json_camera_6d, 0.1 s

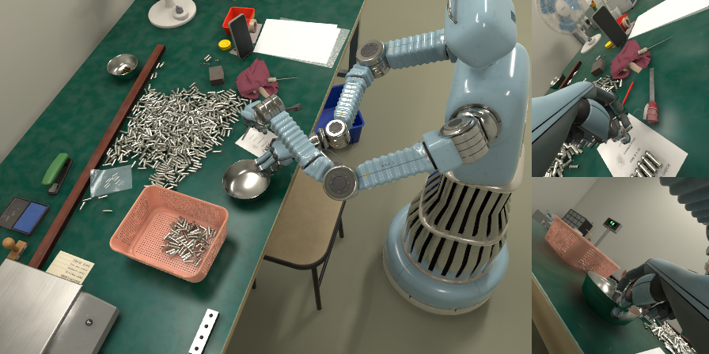R 5 -15 1474, -38 62 69, -90 -7 -44, 0, tips 17 77 124, 25 93 126, 7 95 125, -10 64 58, -22 63 51. L -10 -163 1574, 18 69 70, 44 59 -68, 4, tips 16 -76 126, 26 -97 128, 7 -97 127, -9 -64 58, -22 -62 51. Camera 1996, -10 -57 -81
{"right": {"position": [0.005, -0.015, 1.474], "rotation": [0.224, 0.785, -0.577, -0.895, -0.068, -0.440], "gripper": 0.000, "thumb": [0.017, 0.077, 0.124], "index": [0.025, 0.093, 0.126], "middle": [0.007, 0.095, 0.125], "ring": [-0.010, 0.064, 0.058], "little": [-0.022, 0.063, 0.051]}, "left": {"position": [-0.010, -0.163, 1.574], "rotation": [0.882, -0.429, 0.195, 0.435, 0.586, -0.684], "gripper": 0.004, "thumb": [0.016, -0.076, 0.126], "index": [0.026, -0.097, 0.128], "middle": [0.007, -0.097, 0.127], "ring": [-0.009, -0.064, 0.058], "little": [-0.022, -0.062, 0.051]}}

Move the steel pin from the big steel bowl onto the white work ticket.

{"right": {"position": [0.005, -0.015, 1.474], "rotation": [0.223, 0.785, -0.577, -0.895, -0.069, -0.440], "gripper": 0.000, "thumb": [0.016, 0.078, 0.123], "index": [0.025, 0.090, 0.124], "middle": [0.006, 0.090, 0.123], "ring": [-0.011, 0.065, 0.058], "little": [-0.021, 0.063, 0.051]}, "left": {"position": [-0.006, -0.153, 1.593], "rotation": [0.883, -0.429, 0.191, 0.433, 0.589, -0.682], "gripper": 0.000, "thumb": [0.016, -0.080, 0.124], "index": [0.025, -0.095, 0.127], "middle": [0.007, -0.094, 0.126], "ring": [-0.010, -0.064, 0.058], "little": [-0.021, -0.062, 0.051]}}
